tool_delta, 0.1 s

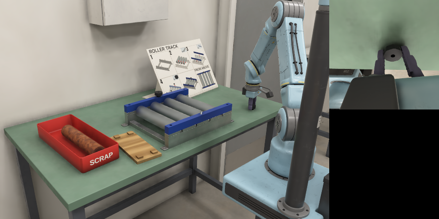R 408 571 1416, 1 100 0, 57 0 82, 34. Base. Camera 589, 0 38 93, 100 1 0

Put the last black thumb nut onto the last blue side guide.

R500500488500500500466 B500500500
